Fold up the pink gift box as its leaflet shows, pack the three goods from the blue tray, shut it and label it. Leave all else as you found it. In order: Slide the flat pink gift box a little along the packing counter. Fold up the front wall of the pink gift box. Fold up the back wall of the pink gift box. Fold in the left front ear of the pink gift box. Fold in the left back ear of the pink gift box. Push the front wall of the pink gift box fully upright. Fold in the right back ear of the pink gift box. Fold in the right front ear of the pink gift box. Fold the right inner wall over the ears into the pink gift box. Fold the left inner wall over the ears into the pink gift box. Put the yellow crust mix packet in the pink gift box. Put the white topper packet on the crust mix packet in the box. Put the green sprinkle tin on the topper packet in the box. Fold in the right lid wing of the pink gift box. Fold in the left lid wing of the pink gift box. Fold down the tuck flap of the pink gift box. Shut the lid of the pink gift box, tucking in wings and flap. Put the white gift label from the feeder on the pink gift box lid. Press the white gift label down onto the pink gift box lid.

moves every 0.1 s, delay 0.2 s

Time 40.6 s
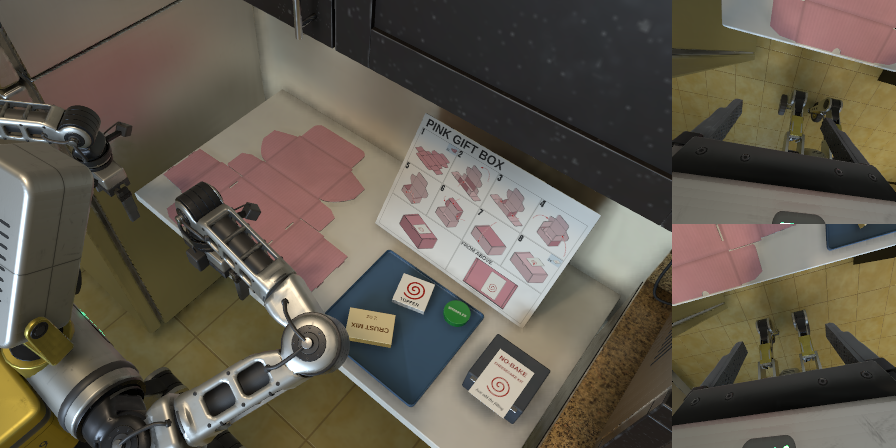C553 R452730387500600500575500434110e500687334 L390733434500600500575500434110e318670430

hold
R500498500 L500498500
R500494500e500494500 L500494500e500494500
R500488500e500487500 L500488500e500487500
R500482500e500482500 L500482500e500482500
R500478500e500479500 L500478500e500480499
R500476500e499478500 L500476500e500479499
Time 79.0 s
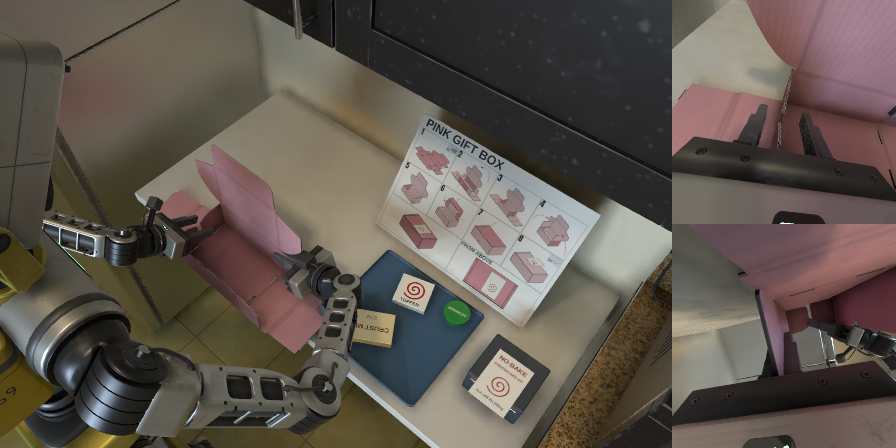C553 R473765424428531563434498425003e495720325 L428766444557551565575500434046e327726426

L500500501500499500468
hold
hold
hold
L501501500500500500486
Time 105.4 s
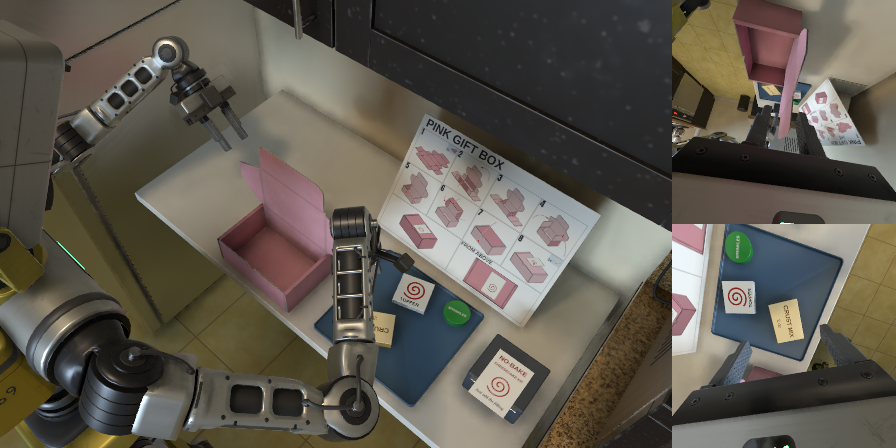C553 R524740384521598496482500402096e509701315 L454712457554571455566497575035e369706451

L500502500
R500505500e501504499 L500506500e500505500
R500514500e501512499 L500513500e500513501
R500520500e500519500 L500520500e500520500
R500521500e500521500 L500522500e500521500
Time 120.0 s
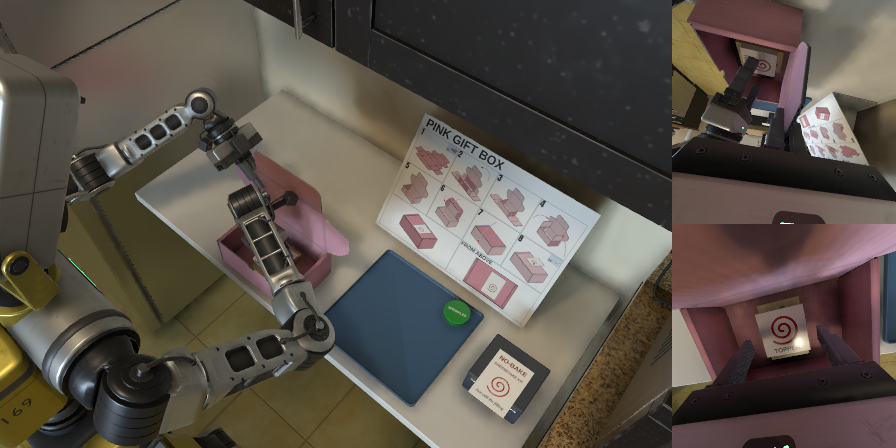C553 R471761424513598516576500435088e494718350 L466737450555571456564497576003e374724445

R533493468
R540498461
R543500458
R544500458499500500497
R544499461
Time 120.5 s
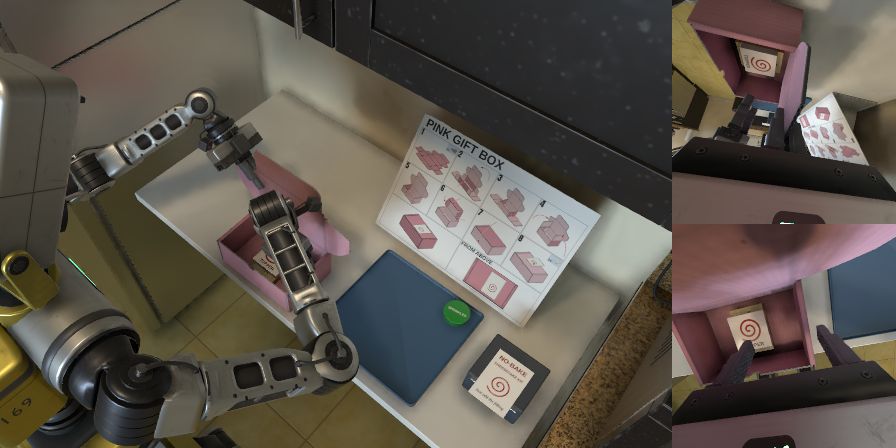C553 R484752412513598516576500435088e504715335 L466737450555571456564497576003e374724445

R546499465500500500500
R550499475502500498497e506486464
R554500486503501497500e504487475
R558500495504501496497
R560499500505500495500
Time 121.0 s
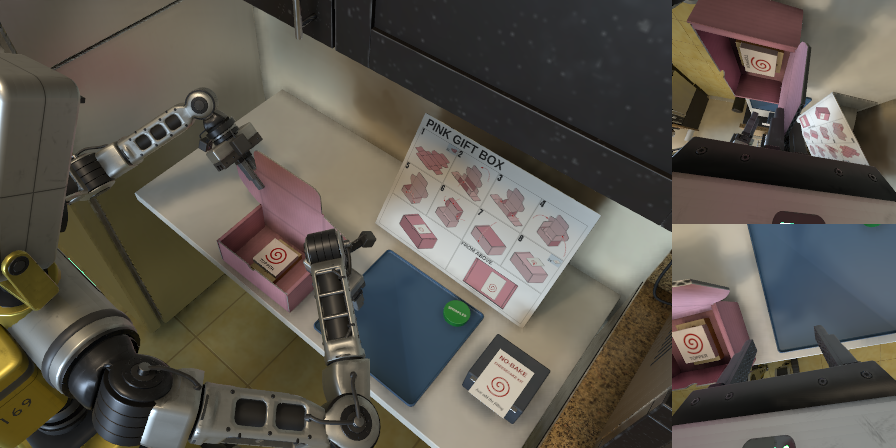C553 R509752391513598516576500435082e510709310 L466737450555571456564497576003e374724445

R561499502505500495497
R561499502505501495500
R561499502505501495497
R560499502504500496500
R555499502504500496500
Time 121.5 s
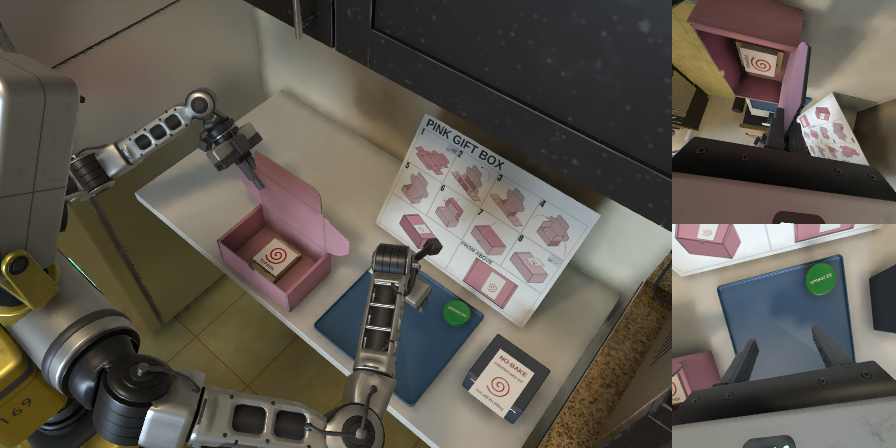C553 R545752390522594525576500435076e511706307 L466737450555571456564497576003e374724445

R546499502504501496500
R526499502
R508500502
R500500501500500499497
R499500501
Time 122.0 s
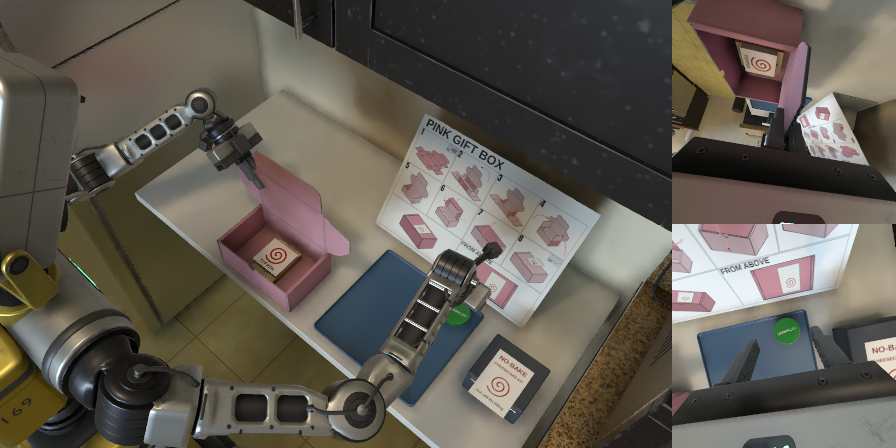C553 R571751390527591531575500434073e512705316 L466737450555571456564497576003e374724445

hold
hold
hold
R501519502500500500497
R502538503
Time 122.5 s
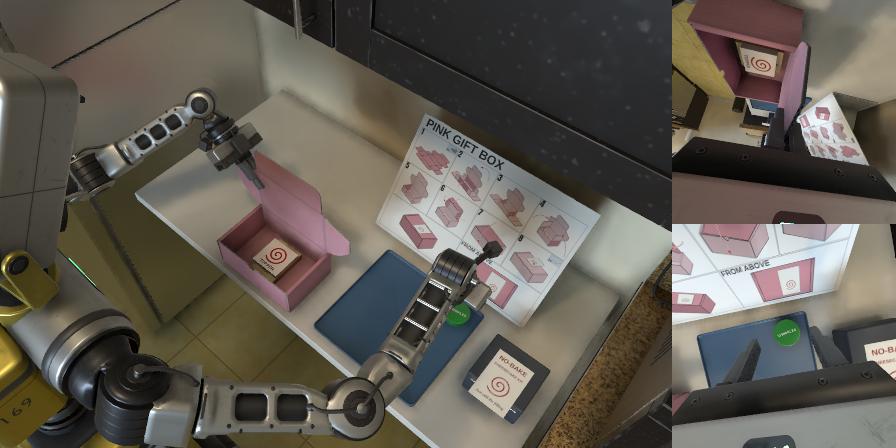C553 R571751391528591531575500434070e512705316 L466737450555571456564497576003e374724445

R502546503
R501543502
R500536501
R500526500
R500514500
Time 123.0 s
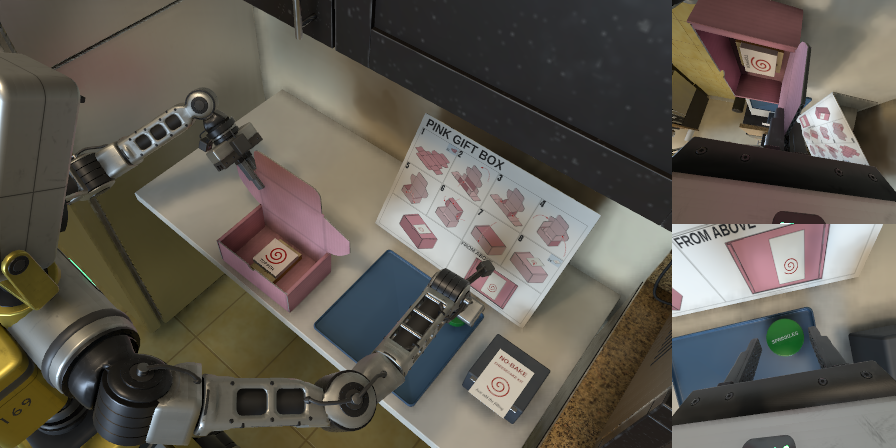C553 R572769392528591531575500434067e509711321 L466737450555571456564497576003e374724445

hold
hold
R500500500500500500497
hold
R500500500500500500497
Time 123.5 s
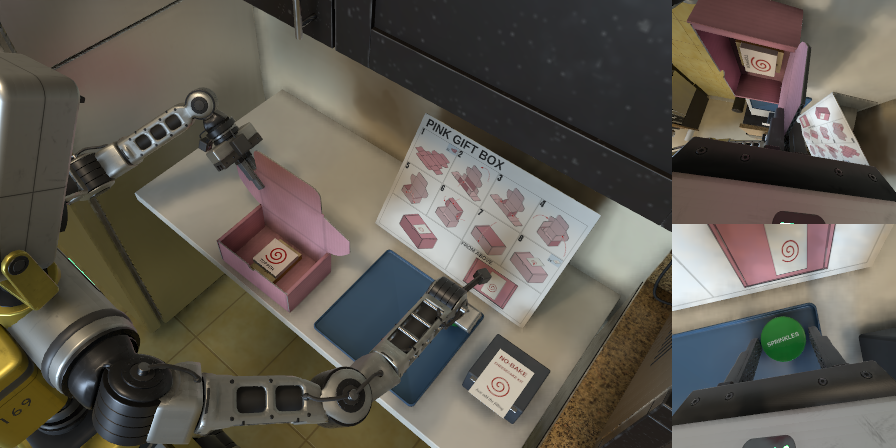C553 R572776392528591531575500434066e507714324 L466737450555571456564497576003e374724445

hold
R500500500500500500497
hold
R500500500500500500497
hold
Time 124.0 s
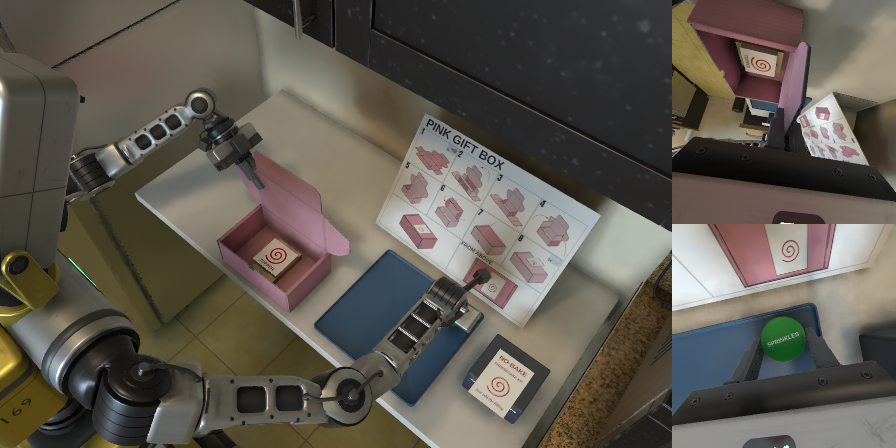C553 R572776392528591531575500434057e507714324 L466737450555571456564497576003e374724445

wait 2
R500484500e505491493
R500467500
R499455500
R495453500
R486461499500499500500
R475474499
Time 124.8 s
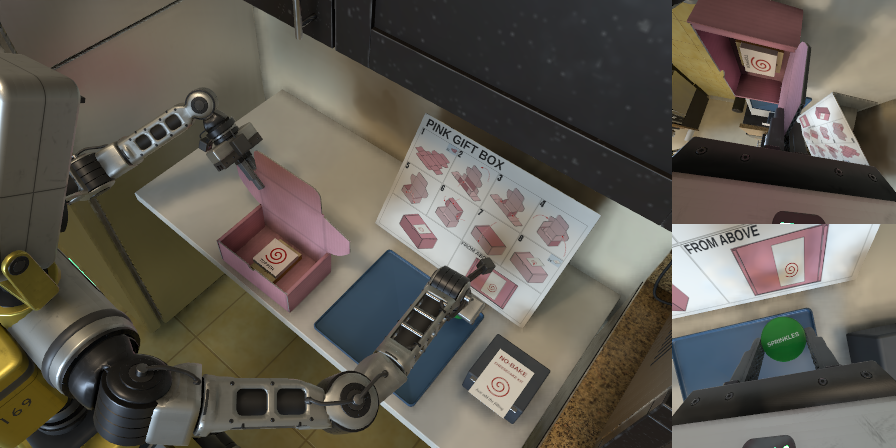C553 R572764392528591531575500434057e510709320 L466737450555571456564497576003e374724445

R461487499
R450494498
R442499498
R439500498
R437501498e498500484
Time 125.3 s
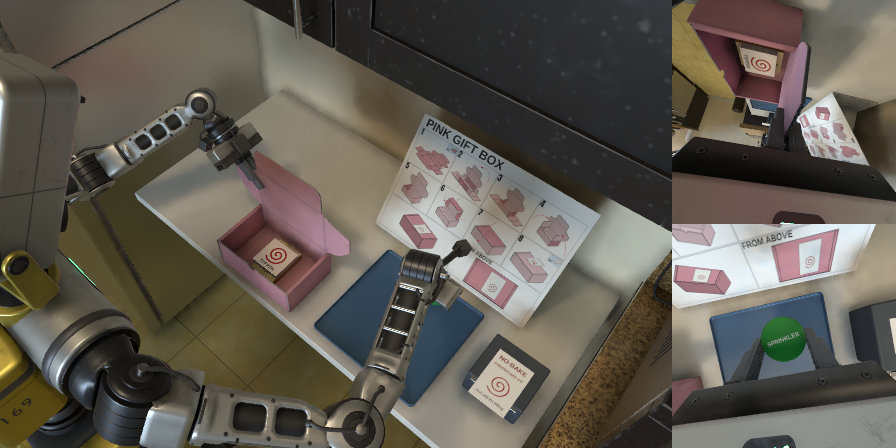C553 R555751391528591532576499435057e511706307 L466737450555571456564497576003e374724445

R437501498500499501500
R437500500
R439500504
R442501515
R446501527
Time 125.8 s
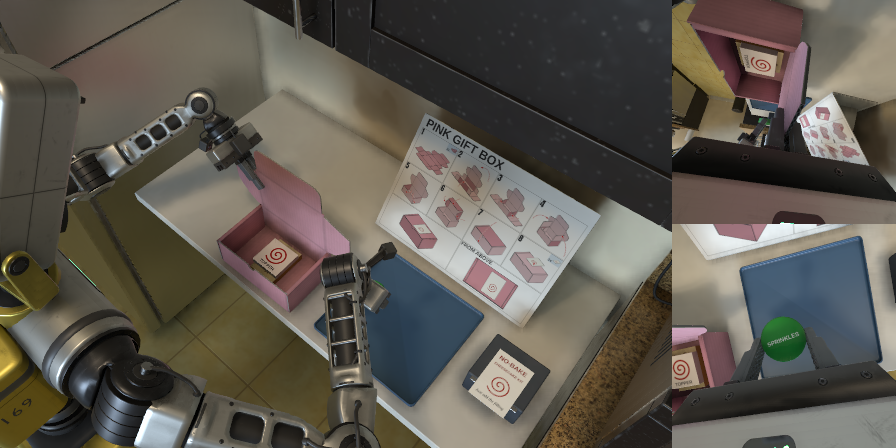C553 R521751389528591532576499435057e510708300 L466737450555571456564497576003e374724446

R451500536
R453500541
R454500543
R456501542e481506555
R462506536
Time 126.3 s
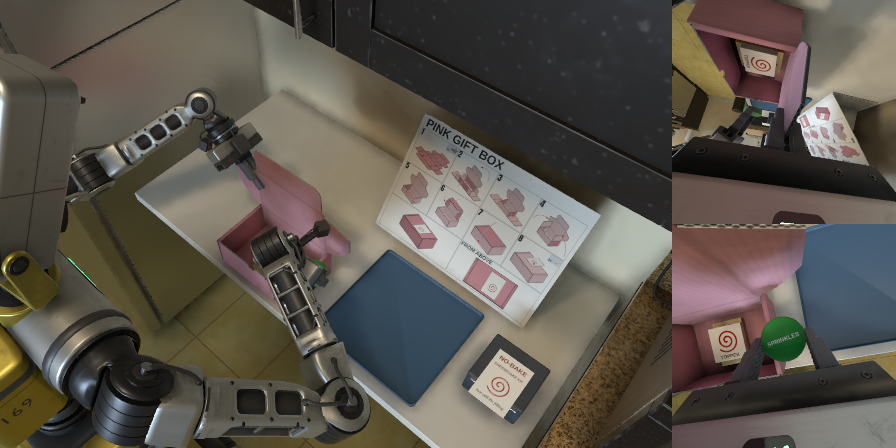C553 R491751404527591532576500435057e506717323 L466737450555571456564497576003e374724446

R470513529
R480524521
R488533515
R494533509
R498527504501500500514
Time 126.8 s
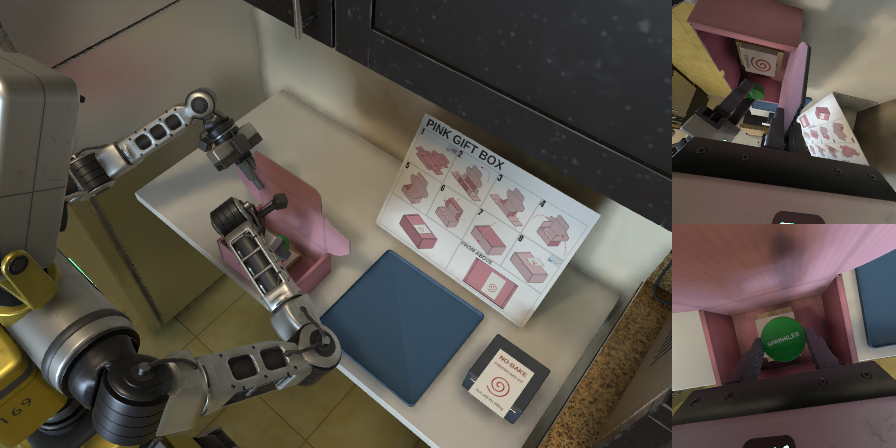C553 R472757422528591531576499435057e495722345 L466737450555571456564497576003e374724445

R500516501
hold
hold
hold
hold
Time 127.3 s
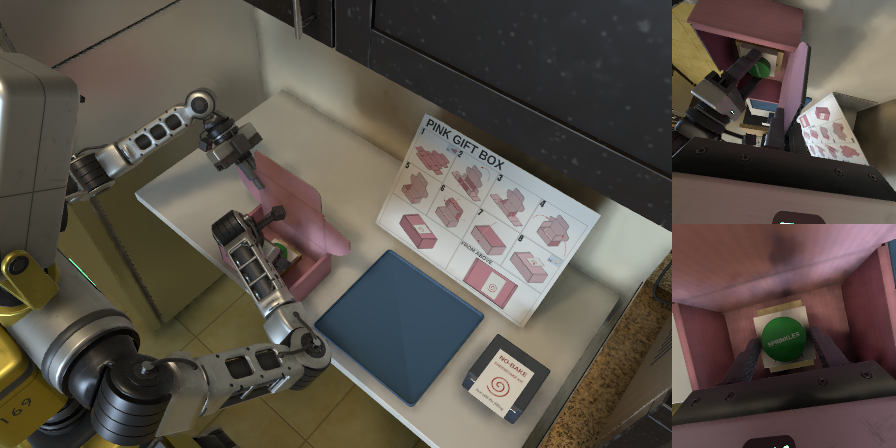C553 R471769425528591532576500435071e491726345 L466737450555571456564497576003e374724445

R500483500499507511500
R500466499499515522500e506492502
R504463494499518526500e509493496
R509469487498519528500e509498488
R517477479498520529500e510503476
R524485472498520529497e511506465
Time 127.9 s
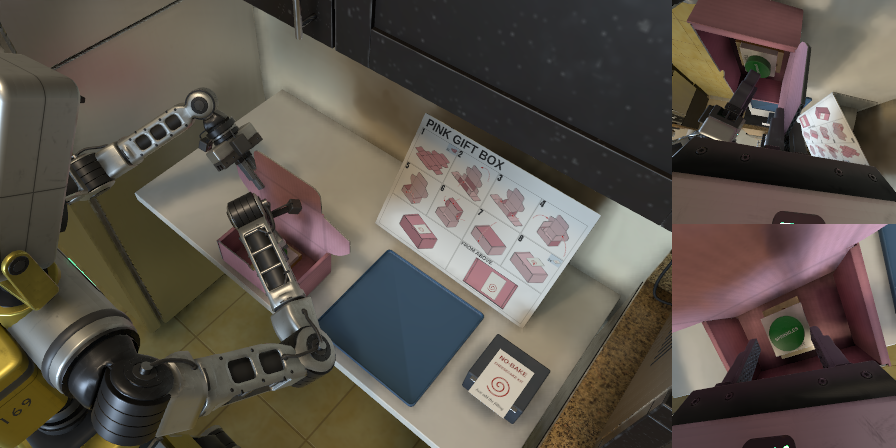C553 R472758424508596528561517422071e494724344 L466737450555571456564497576003e374724445

R529490467498521530500
R532491465498521530497
R533492466498521530500
R533491469498521531497
R536489480498521531500
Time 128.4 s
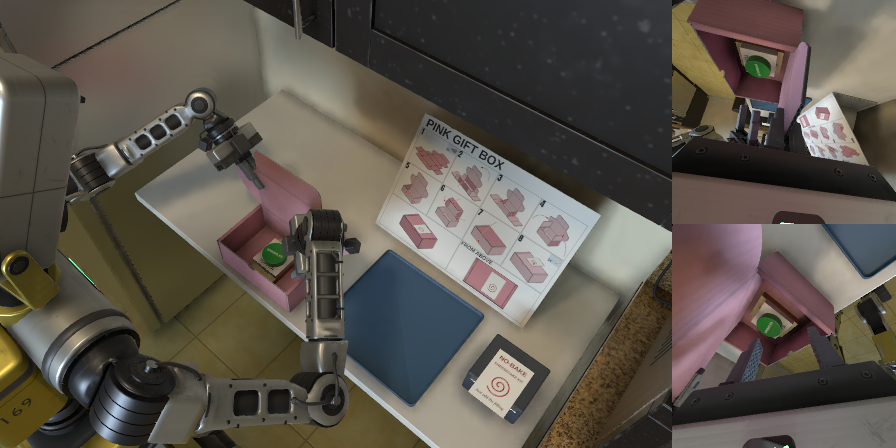C553 R485748408465589529510535407065e499727326 L466737450555571456564497576003e374724445

R539488491498521530497
R542487502498521530500
R544486510499521529497
R542489518499517523500
R536493525499512517497
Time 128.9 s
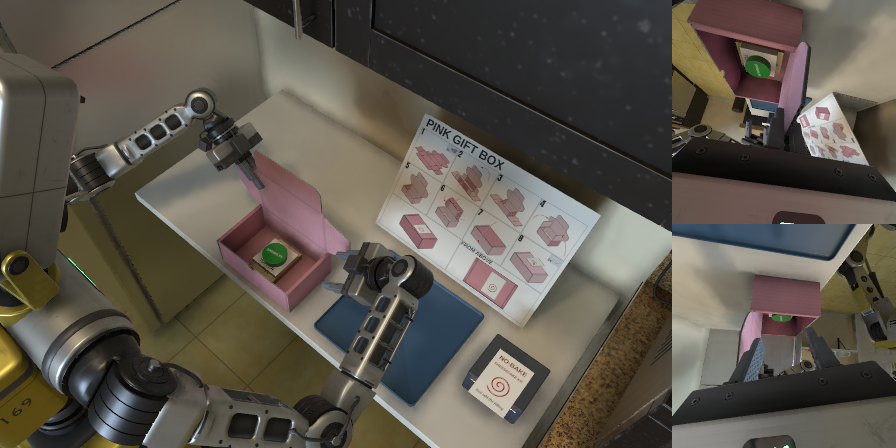C553 R507742400435560548454520413059e500727317 L466737450555571456564497576003e374724445

R525497531499506508500
R512501532500502501497
R495503530500500499500
R483503526499500499497
R486502516
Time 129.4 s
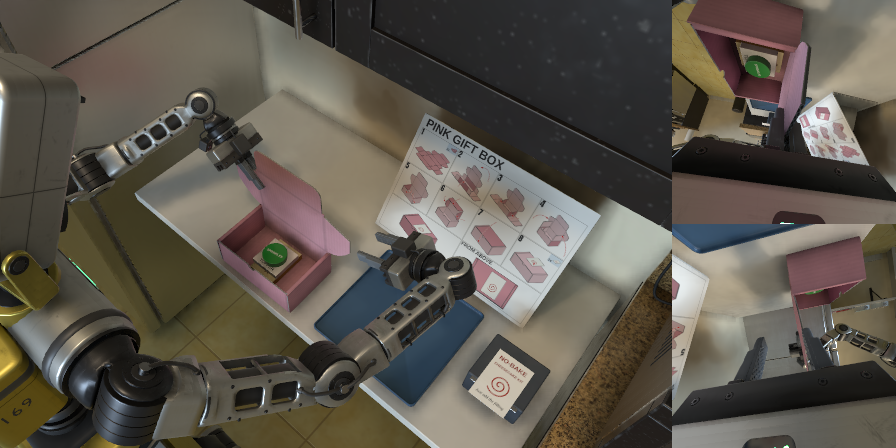C553 R523738412431541560435503424050e503715336 L466737450555571456564497576003e374724445

R495501506500500499500
hold
hold
R488500491
R474501483
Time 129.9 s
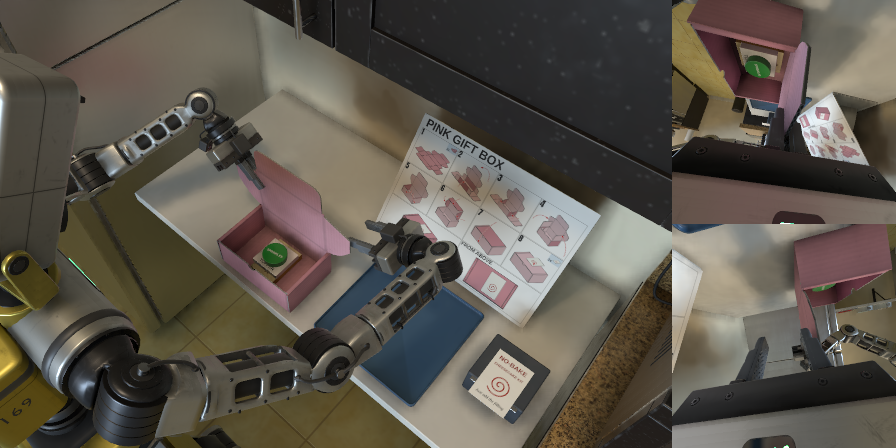C553 R518739420432542560435503424047e501716340 L466737450555571456564497576003e374724445

R468501487
R466500497
R464501508
R464501515
R465500521e491509505
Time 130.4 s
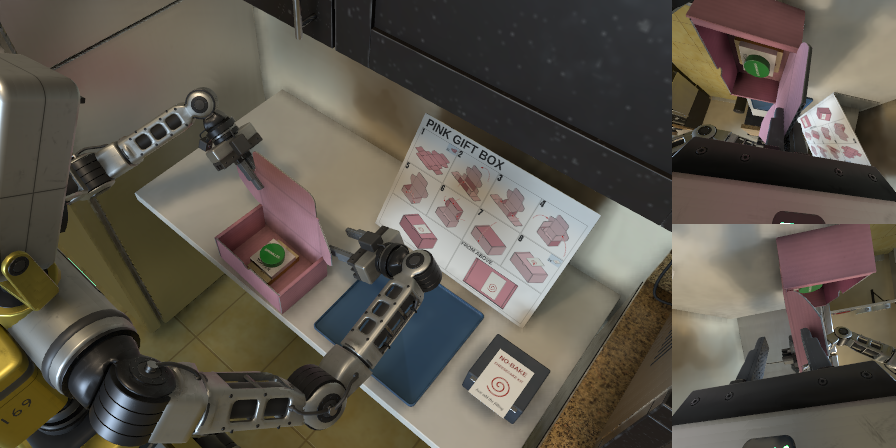C553 R508740415432543560435504424046e497728328 L466737450555571455565497576004e374723446

R468500523500500501460
R483500518500500500460
R498500512500500500460
R504500508 L502500500500499499508
R505500508
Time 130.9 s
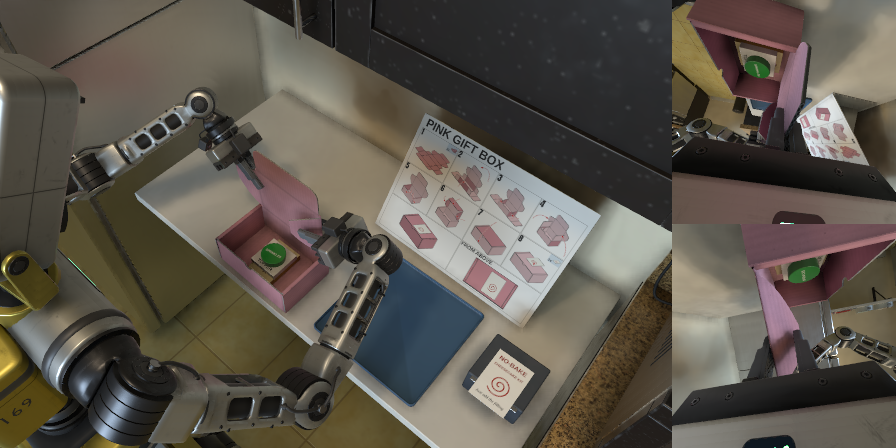C553 R490740424432542560435503424027e493733331 L466737450555571456565497576003e374724446

R503500506 L502500499500499499508
hold
hold
L501500497
hold
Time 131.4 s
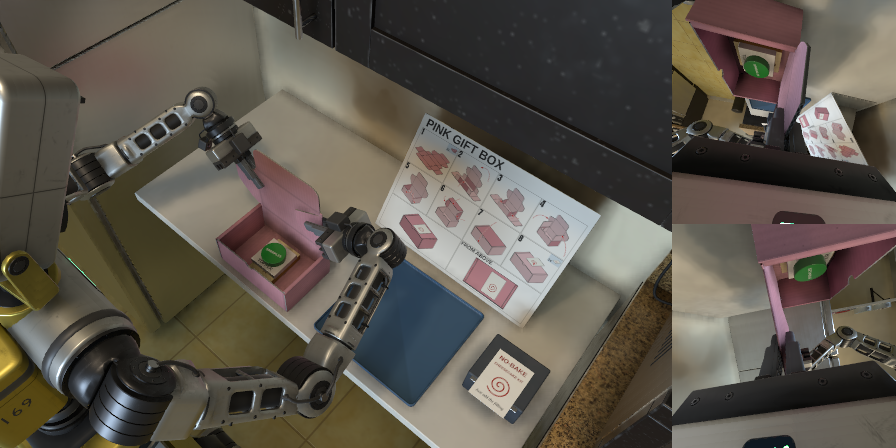C553 R492740427431543558437503423007e493731334 L466737450556571456564497577003e374724446

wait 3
L502500497500500500540
L502500497500500500540
R501500502 L501500498500500500534
hold
L494493505
L483478515
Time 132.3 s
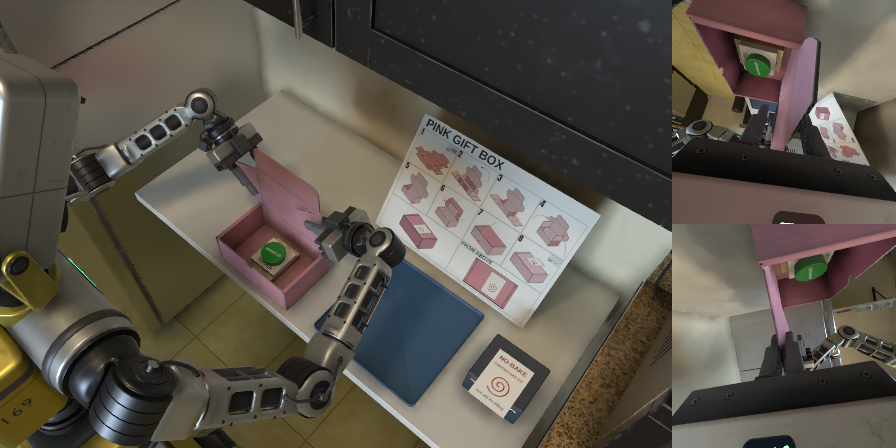C553 R492740428431542559436503423007e493731334 L466737449555571456564497576046e374724445

L477470522500500499500
L480474525499500499500
L488483529497500497500
L496492535494501494500
L502501537493501492500
